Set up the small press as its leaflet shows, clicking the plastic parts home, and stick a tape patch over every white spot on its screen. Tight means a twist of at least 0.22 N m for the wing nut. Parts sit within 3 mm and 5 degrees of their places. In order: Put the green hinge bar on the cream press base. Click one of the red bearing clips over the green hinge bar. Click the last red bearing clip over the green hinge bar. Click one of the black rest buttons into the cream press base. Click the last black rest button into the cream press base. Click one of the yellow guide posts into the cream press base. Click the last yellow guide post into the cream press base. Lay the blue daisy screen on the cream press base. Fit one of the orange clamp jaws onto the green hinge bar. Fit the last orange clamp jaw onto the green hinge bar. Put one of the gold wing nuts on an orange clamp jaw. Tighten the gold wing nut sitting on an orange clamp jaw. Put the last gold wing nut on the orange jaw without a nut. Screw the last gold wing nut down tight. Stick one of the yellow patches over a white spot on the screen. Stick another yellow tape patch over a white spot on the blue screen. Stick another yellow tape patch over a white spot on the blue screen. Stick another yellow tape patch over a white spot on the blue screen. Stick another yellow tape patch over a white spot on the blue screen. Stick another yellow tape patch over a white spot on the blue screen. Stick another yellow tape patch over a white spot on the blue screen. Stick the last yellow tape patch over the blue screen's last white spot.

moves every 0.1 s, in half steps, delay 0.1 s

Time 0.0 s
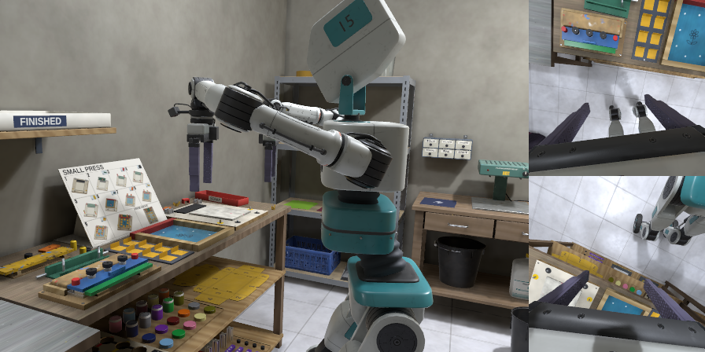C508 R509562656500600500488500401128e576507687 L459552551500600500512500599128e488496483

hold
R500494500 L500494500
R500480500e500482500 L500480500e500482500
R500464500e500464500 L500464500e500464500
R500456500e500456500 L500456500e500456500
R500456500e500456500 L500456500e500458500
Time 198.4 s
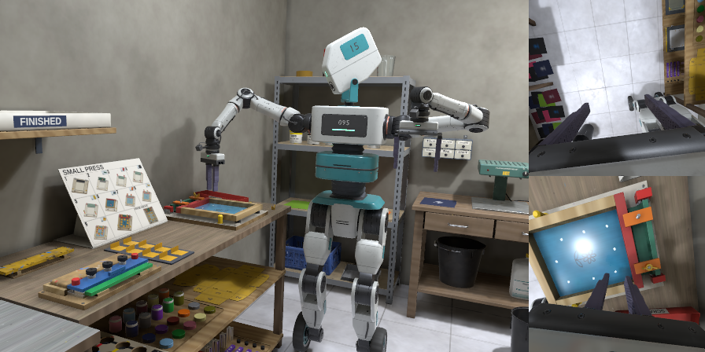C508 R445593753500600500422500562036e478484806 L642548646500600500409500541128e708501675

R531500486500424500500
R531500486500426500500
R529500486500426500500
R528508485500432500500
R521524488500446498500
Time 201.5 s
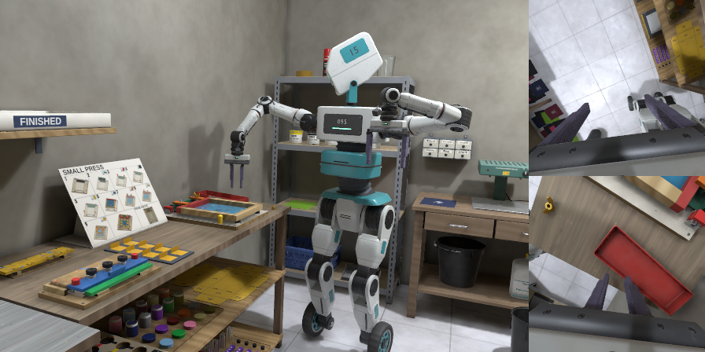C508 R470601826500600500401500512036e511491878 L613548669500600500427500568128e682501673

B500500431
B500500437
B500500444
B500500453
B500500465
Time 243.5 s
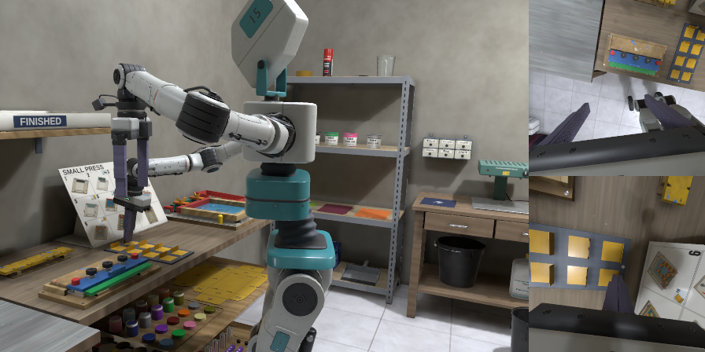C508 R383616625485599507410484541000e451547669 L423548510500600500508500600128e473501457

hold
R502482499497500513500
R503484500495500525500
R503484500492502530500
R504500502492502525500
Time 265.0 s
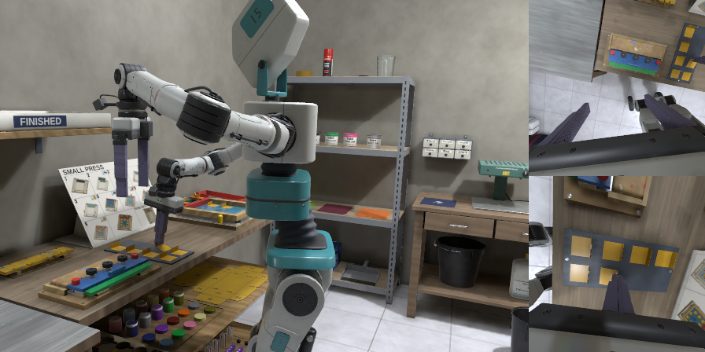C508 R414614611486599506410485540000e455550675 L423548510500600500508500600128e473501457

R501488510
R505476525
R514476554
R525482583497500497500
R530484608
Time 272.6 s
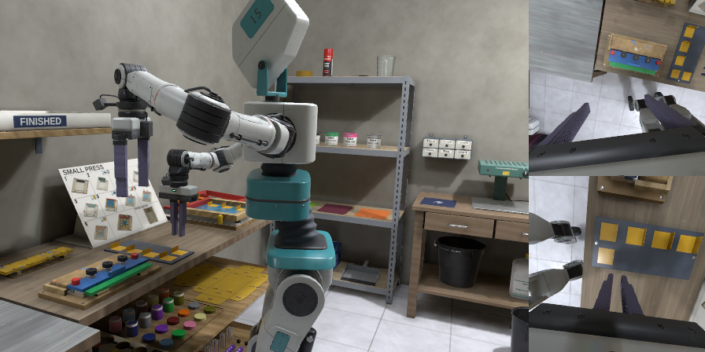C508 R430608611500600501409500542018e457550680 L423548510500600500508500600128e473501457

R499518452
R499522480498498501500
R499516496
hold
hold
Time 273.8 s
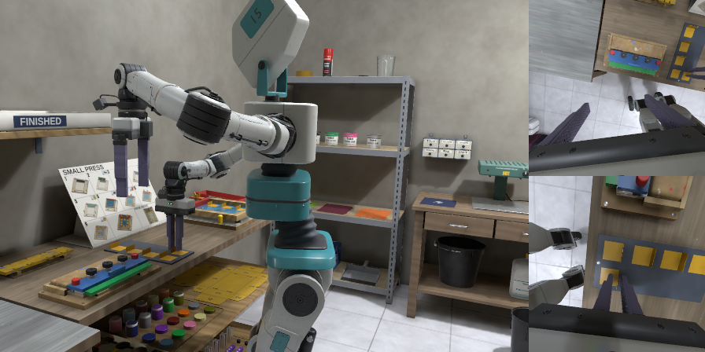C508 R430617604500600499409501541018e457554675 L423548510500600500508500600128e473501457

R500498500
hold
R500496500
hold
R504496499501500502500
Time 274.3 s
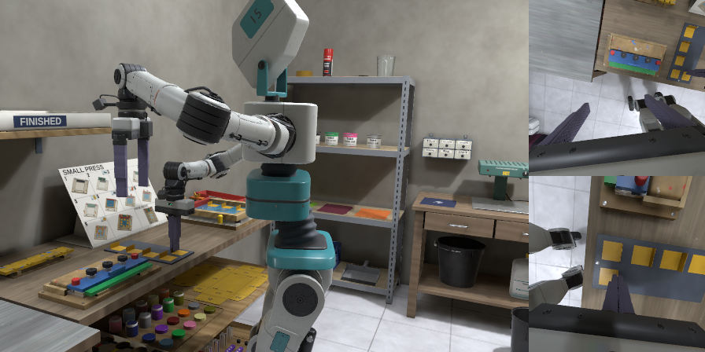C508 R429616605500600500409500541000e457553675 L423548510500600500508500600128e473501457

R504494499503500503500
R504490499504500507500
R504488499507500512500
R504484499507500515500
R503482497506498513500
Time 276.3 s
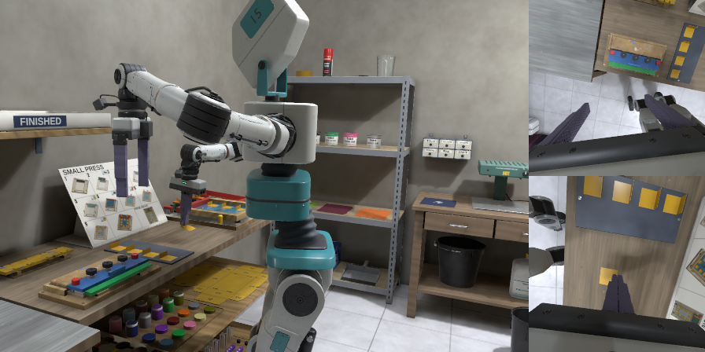C508 R430604650491599504409490541000e479538709 L423548510500600500508500600128e473501457

R503486628
R504488627500502497500
R504490627501502494500
R501492626501500494500
R501494626499500496500
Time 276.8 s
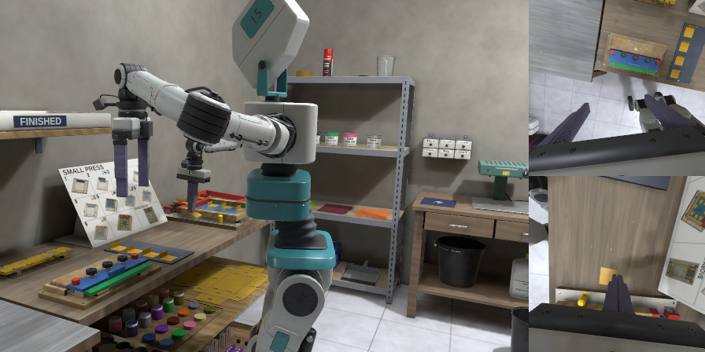C508 R431600686495600503409494541000e500526720 L423548510500600500508500600128e473501457

R504496627497500497500
R504498627
R504500627500500497500
R504500627499500496500
R503500625499500496500
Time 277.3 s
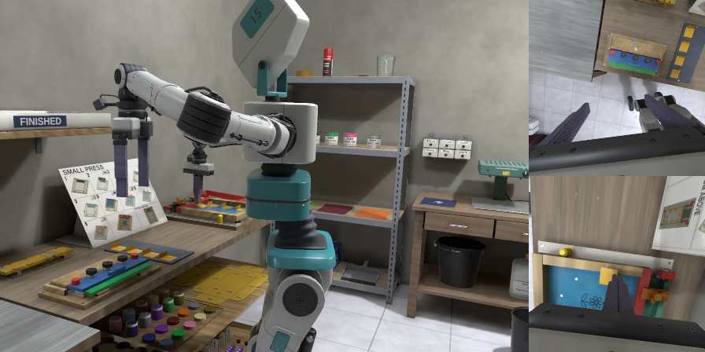C508 R432600721498600500409498542000e508521722 L423548510500600500508500600128e473501457

R504502614
R504502598502498499500
R502500568502498499500
R499500540502500499500
R500500518
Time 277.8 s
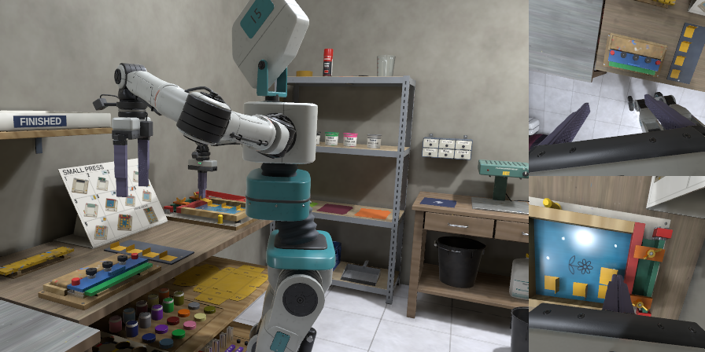C508 R433600744500600499409500541000e504523722 L423548510500600500508500600128e473501457

R499500506
hold
hold
hold
R500500500
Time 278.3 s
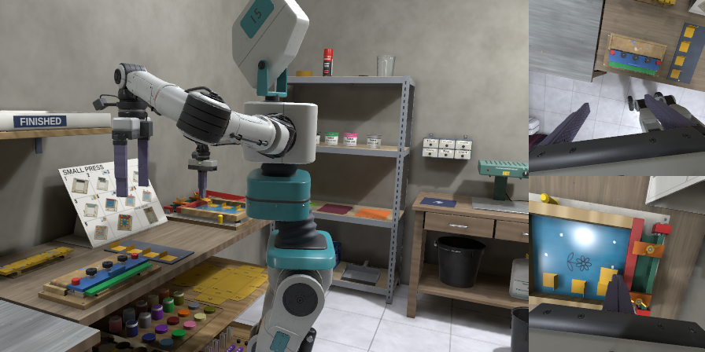C508 R433600745500600500409500542000e504523722 L423548510500600500508500600128e473501457

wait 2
R495514491
R490530482
R487534482502498499500e482506497
R487530490
R490524498500500500500
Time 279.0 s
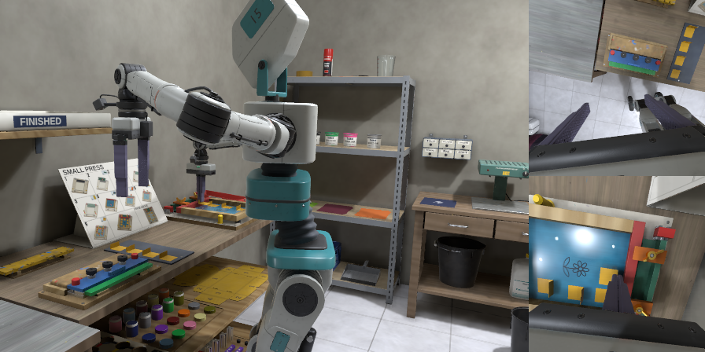C508 R431606742501600500409500541000e501524721 L423548510500600500508500600128e473501457

R497522500
R498518501
R500516500
R500514500
hold
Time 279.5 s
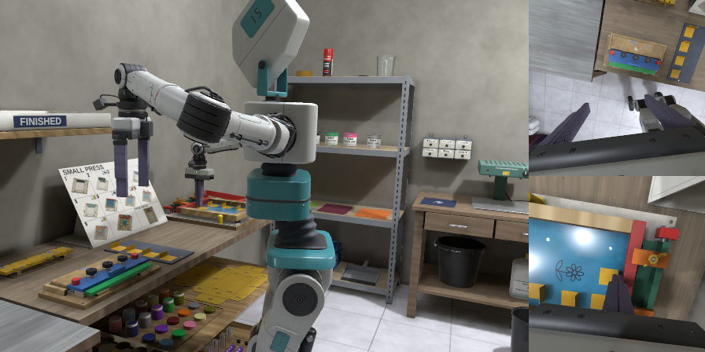C508 R430610742500600500409500541000e500526720 L424548509500600500508500600128e473501457

R500504500
R500496500
R500492500
hold
hold
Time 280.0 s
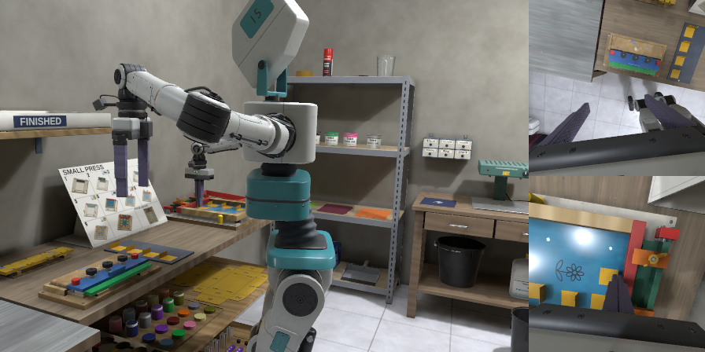C508 R430610742501600500409501541000e500526720 L423548510500600500508500600128e473501457

R502496499500500500510
R505498496500500500509
hold
R505496496
R500494500
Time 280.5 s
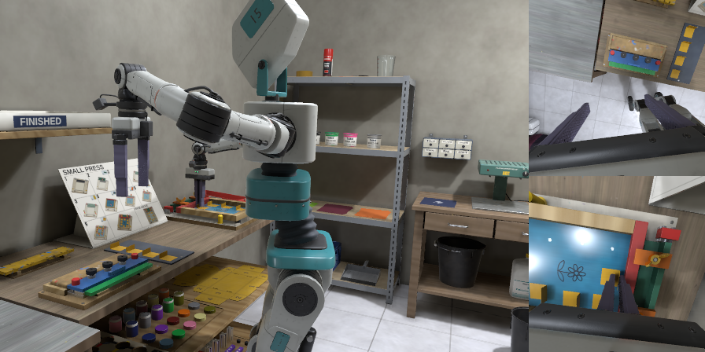C508 R431609742500600500409500541008e501525721 L424548510500600500508500600128e473501457

R502490499
R499478496
R494466487500500500510
R483470457
R471482428
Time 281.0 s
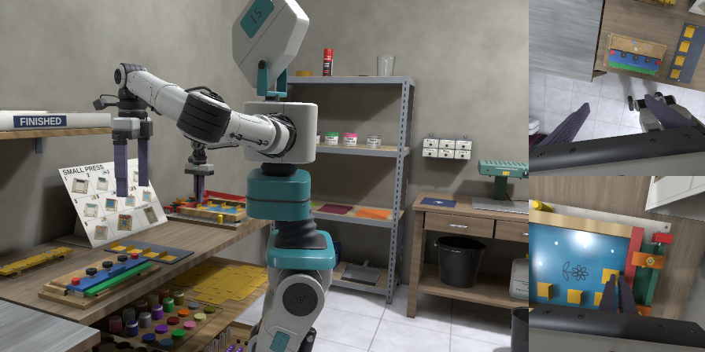C508 R429603737500600500409500541011e501524721 L424548510500600500508500600128e473501457

R459492401
R451494385
R449494376
R449496376
R450496378
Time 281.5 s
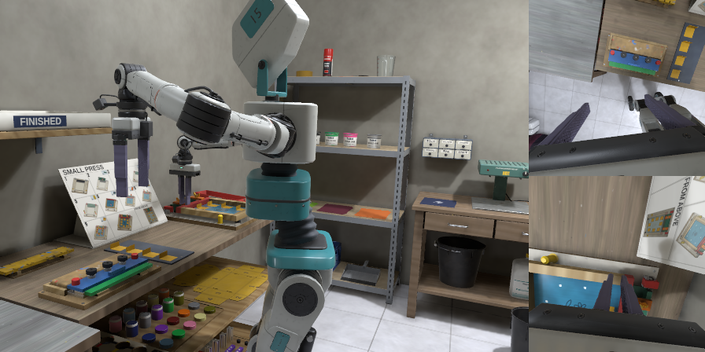C508 R416601706500600500409500541018e490528717 L423548510500600500508500600128e473501457

R450498378
R448502379
R450504378
R450506378
R448508379
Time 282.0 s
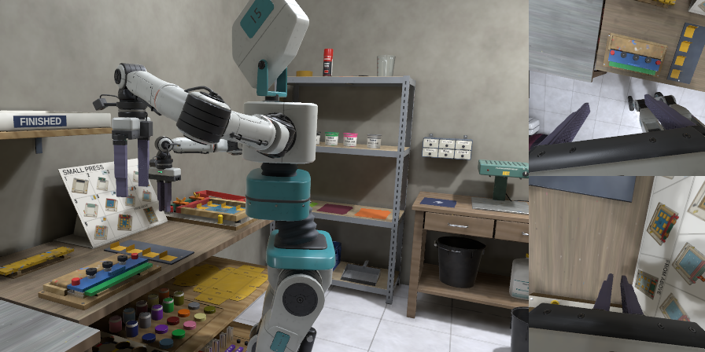C508 R403601675501600500409500541018e473534707 L423548510500600500508500600128e473501457

R450510378
R450512378
R448514379
R448516379
R450516378
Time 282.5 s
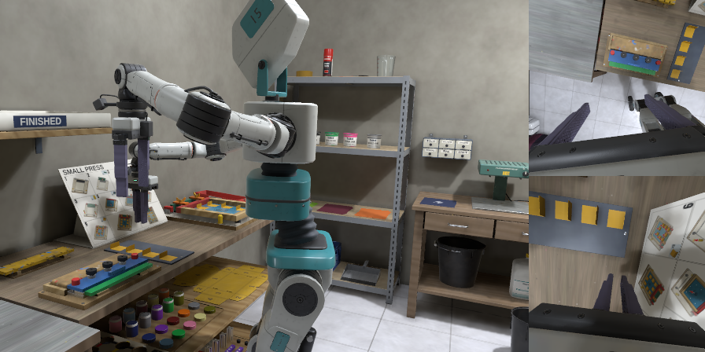C508 R387605637501600500409501541018e450537677 L423548510500600500508500600128e473501457

R450516380
R455516397
R465516417
R477520451
R490524479
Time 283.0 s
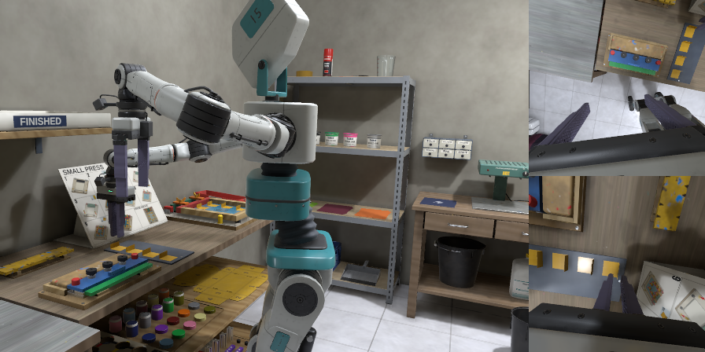C508 R377610612501600500409501541018e442535647 L423548510500600500508500600128e473501457

R496518495
hold
hold
hold
R499520498
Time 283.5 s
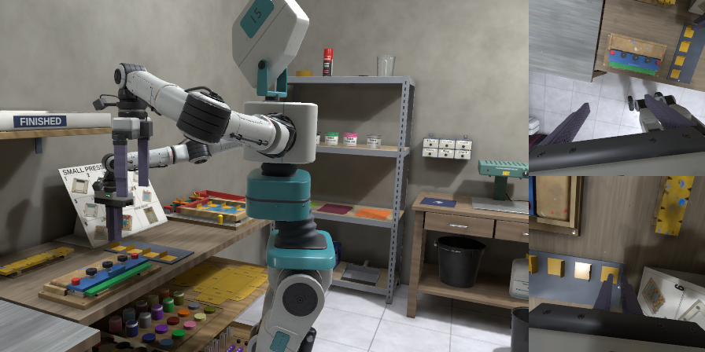C508 R377612611500600500409500541018e442536646 L423548510500600500508500600128e473501457

R497536497
R499524498
R499504498500500503482
R500498500
R501498502
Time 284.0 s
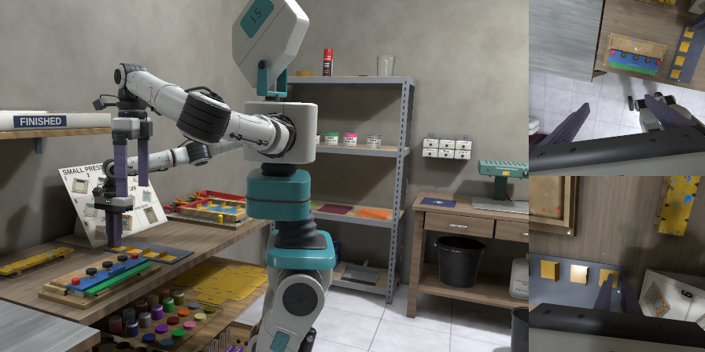C508 R376617611499600500409499541018e443537645 L423548510500600500508500600128e473501457

R500498500
R502498499
R502496499
R502494499503500503500
R500490500505500509500
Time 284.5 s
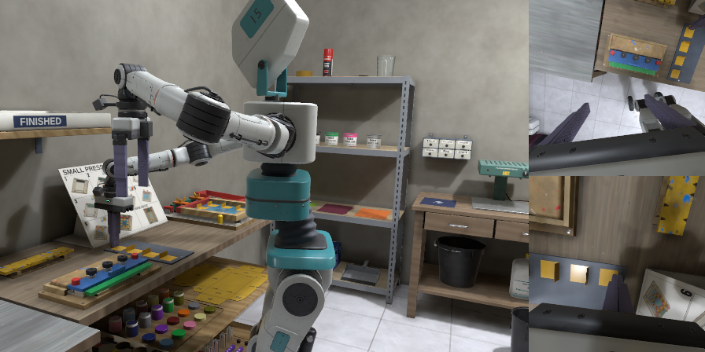C508 R376617611498600501409498541000e443538646 L423548510500600500508500600128e473501457

R500488500506500513500
R501492502507500515500
R503492500507500515500
R502494499505500509500
hold
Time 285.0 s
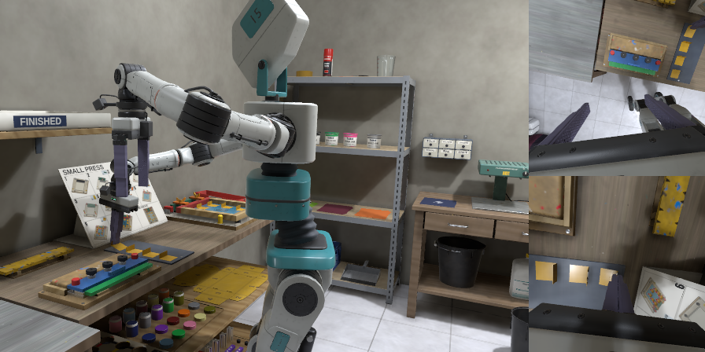C508 R377614611486599506410485541000e444539654 L423548510500600500508500600128e473501457

hold
R500500500
R501498502
R506486508
R515476518
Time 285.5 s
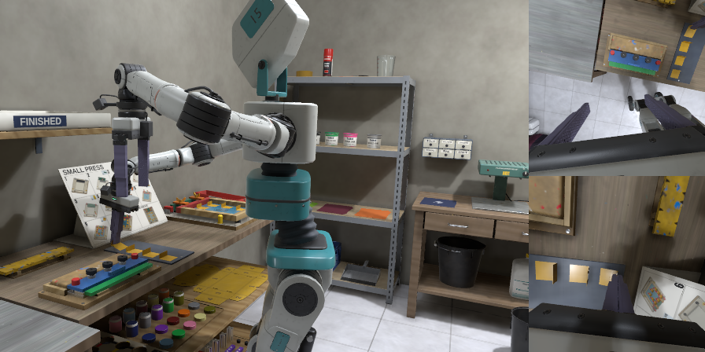C508 R377613612486599506410484541000e444539656 L423548510500600500508500600128e473501457

R536476546499500498500
R556482568497500497500
R573486587499500496500
R584484597498500494500
R587482602498500494500
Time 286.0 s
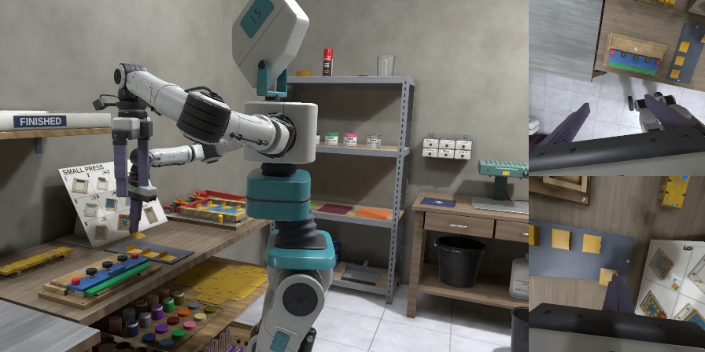C508 R393607631487599505410486541000e453539682 L423548510500600500508500600128e473501457

R587482604499500493500
R587484604
R587486602498500494500
R587486602498500494500
R589490603499500493500
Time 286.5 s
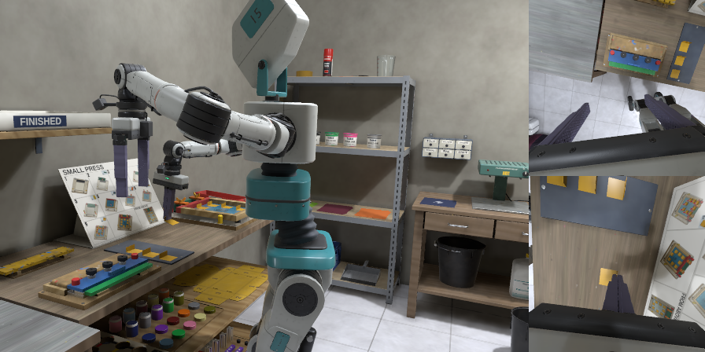C508 R417602659490599503409490541000e477533710 L423548510500600500508500600128e473501457

R587492604499500493500
R586494603498500494500
R587494602498500494500
R586496603
R586498603499500496500
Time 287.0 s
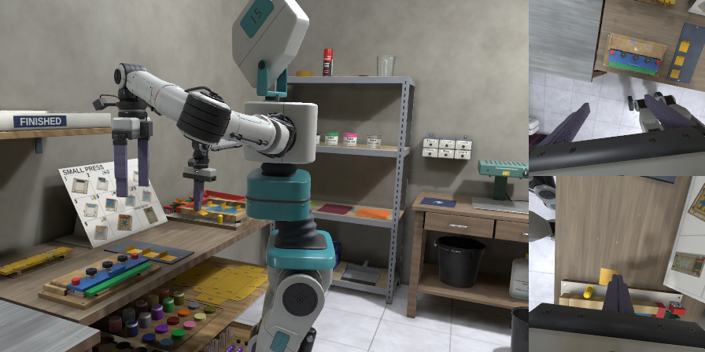C508 R441600688494600502409494541000e510519723 L423548510500600500508500600128e473501457

R587500602498502494500
R586502603498502494500
R583502603499500496500
R578500594e568458482
R568500581500500497500
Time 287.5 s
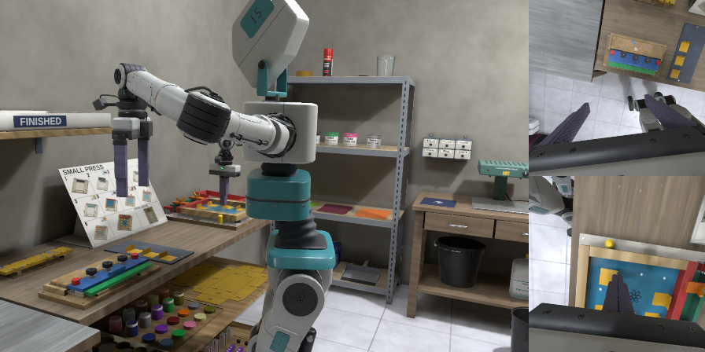C508 R465600716498600500409498541000e535503720 L423548510500600500508500600128e473501457

R547500557499500496500
R530500532
R513500515
hold
hold
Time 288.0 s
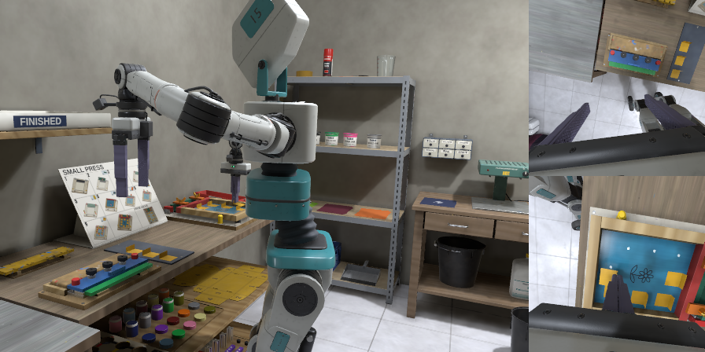C508 R472600725500600499409500541000e540500719 L423548510500600500508500600128e473501457

R500500500
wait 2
R494516490
R488530479
R489534481
R495532488
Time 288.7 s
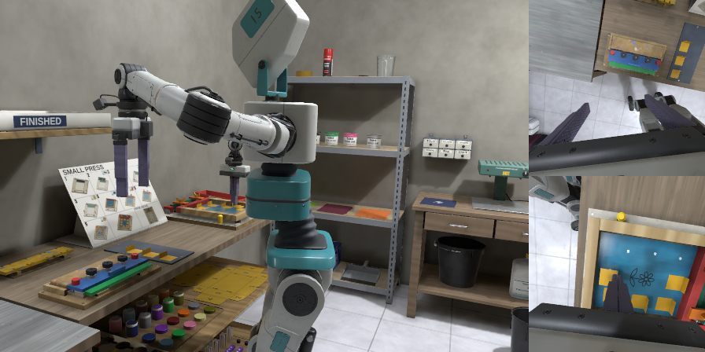C508 R471604722500600500409500541000e536502720 L423548510500600500508500600128e473501457

R498526494
R499520498
R500518500
R500516500
R500516500
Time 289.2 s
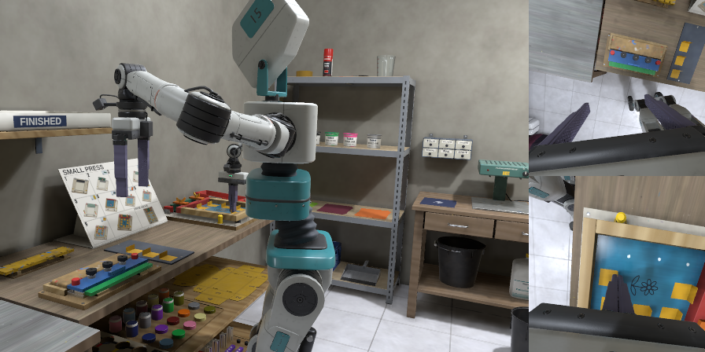C508 R470610721500600500409500541000e534503721 L424548510500600500508500600128e473501457

hold
R500506500
R500496500
R500494500
hold
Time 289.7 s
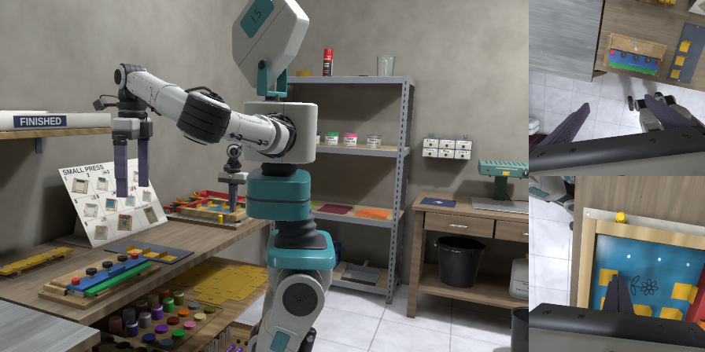C508 R470610721500600500409500541000e534503721 L423548510500600500508500600128e473501457

hold
hold
R500500500500500500512
R500502500
hold
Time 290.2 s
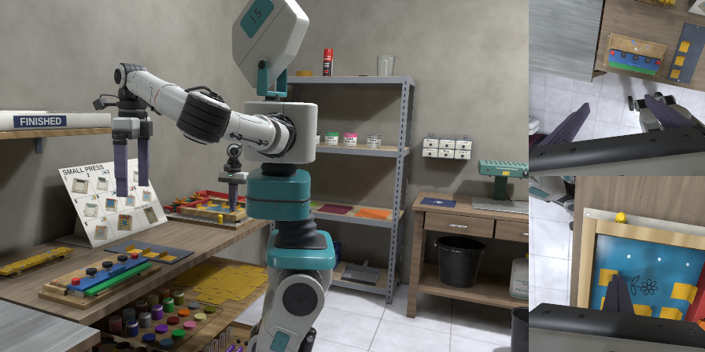C508 R470610721500600500409500541012e534503721 L423548510500600500508500600128e473501457

hold
R500496500
R499490498
R496476495
R491464486500500500506
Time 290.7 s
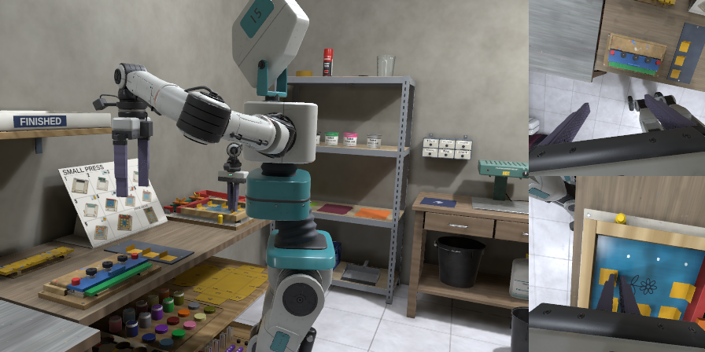C508 R470607721500600500409500541012e535502720 L423548510500600500508500600128e473501457

R473470465
R453482438
R434492415
R424494402
R418494396
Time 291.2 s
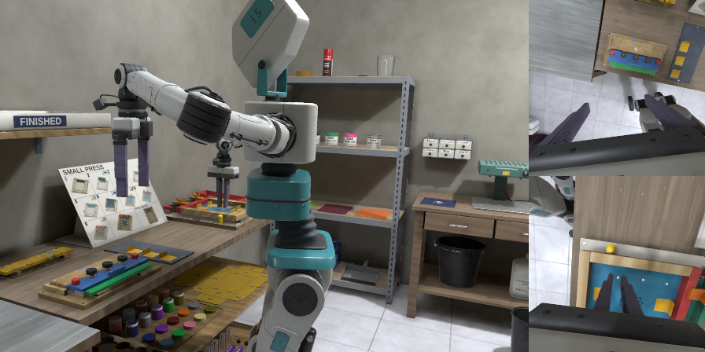C508 R456602702500600500409500541018e524510723 L423548510500600500508500600128e473501457

R417496395
R420498395
R421498394e386558476
R423500392e380546462
R425502391
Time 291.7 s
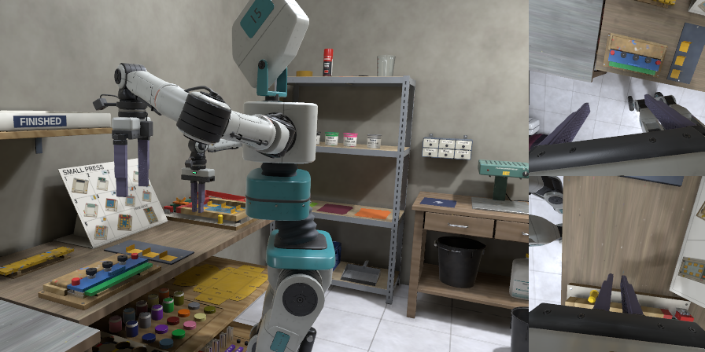C508 R433601672500600500409500542018e493527718 L423548510500600500508500600128e473501457

R426506390
R428508388
R429510387
R431512386
R432514385
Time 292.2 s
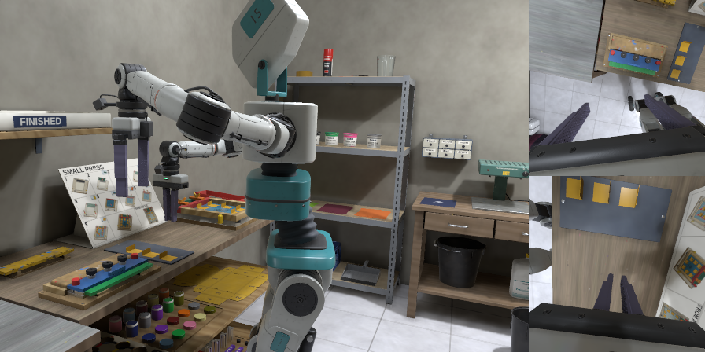C508 R413603641501600500409501542018e463537697 L423548510500600500508500600128e473501457

R432516385
R434518386
R436518389
R444516401500498503500
R455516421
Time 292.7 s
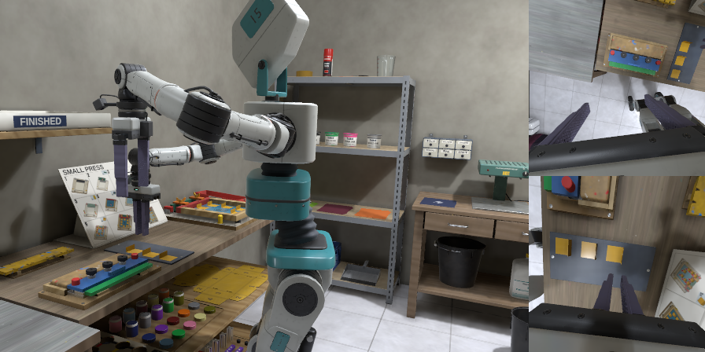C508 R396608611501600501409501541018e446539666 L423548510500600500508500600128e473501457

R472522453
R487524482
R496518495498500501500
hold
R498502501
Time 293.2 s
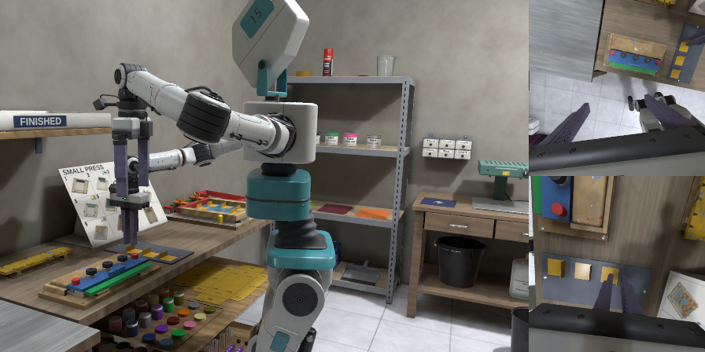C508 R392612604500600500409500541018e445540657 L423548510500600500508500600128e473501457

hold
hold
R500500500
R500502500
R501518502
R503530503
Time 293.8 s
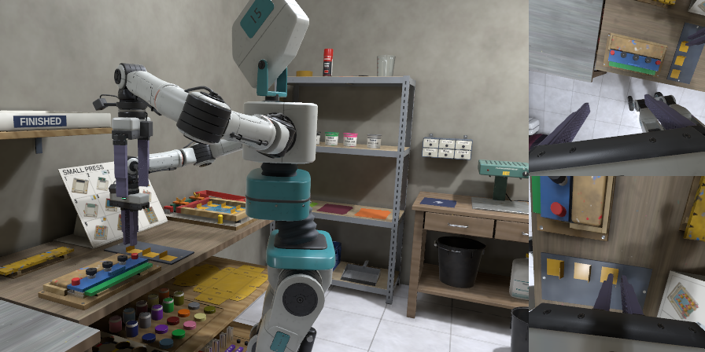C508 R392613604500600500409500541018e445540657 L423548510500600500508500600128e473501457

R501522502
R498506501500500500482
R500498500
R500496500
hold
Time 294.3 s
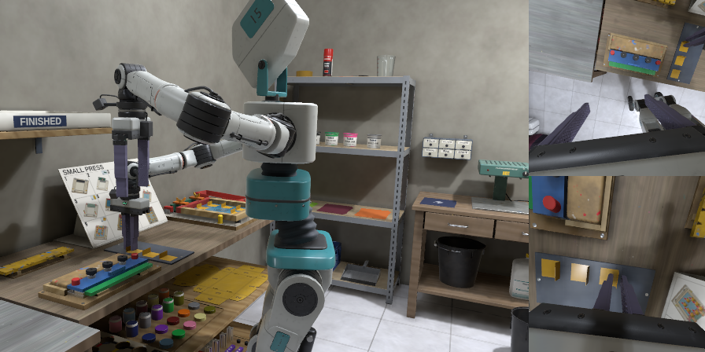C508 R392617605500600500409500541018e445542657 L423548510500600500508500600128e473501457

R500496500
R502496499501500502500
R502494499501500504500
R502492499505500509500
R502488499506500513500
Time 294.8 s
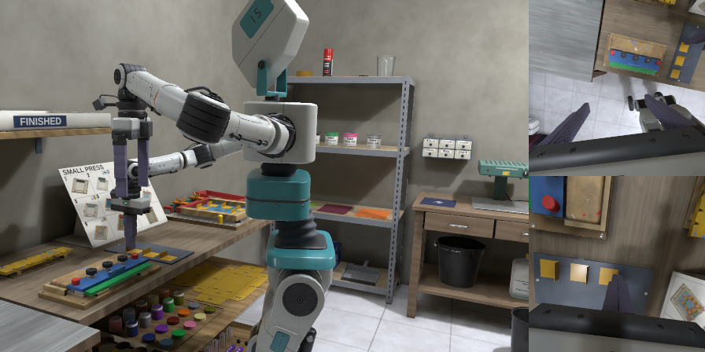C508 R392616605496600502409495541000e446542658 L423548510500600500508500600128e473501457

R502484499507500515500
R501488502507498515500
R501496502
hold
hold
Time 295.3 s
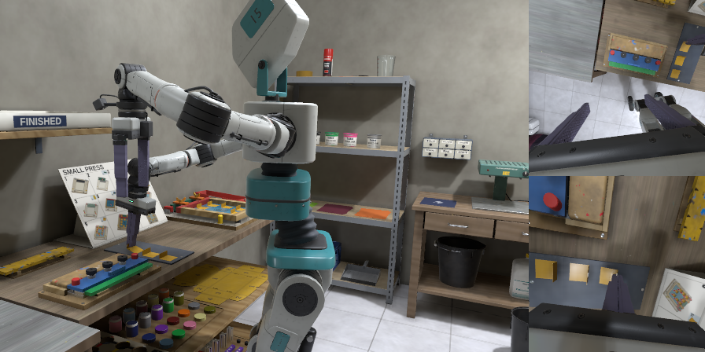C508 R392614605486599506410484540000e446541661 L423548510500600500508500600128e473501457

R504488507
R505476522
R512474552
R521480581497502497500
R529482606
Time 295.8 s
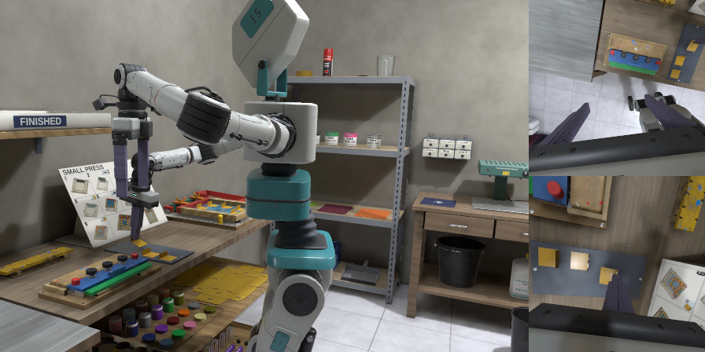C508 R395608616487599506410485541000e448539672 L423548510500600500508500600128e473501457

R533482618499500496500
R535480622499500493500
R533480624499500493500
R533482624498500494500
R534484625
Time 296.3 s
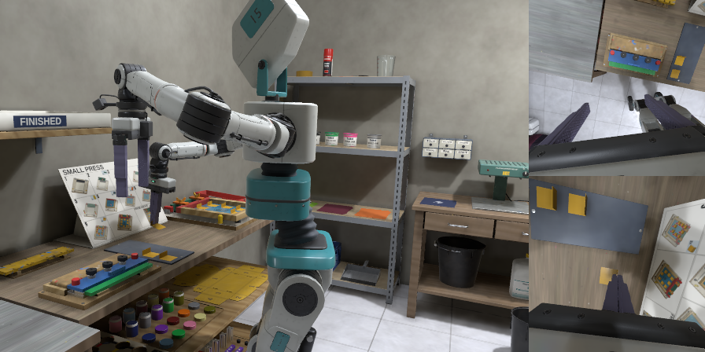C508 R404603650490599504409490541000e465534699 L423548510500600500508500600128e473501457

R534486625499500496500
R533488624498500494500
R533492624499500493500
R533494626
R533496626499500496500
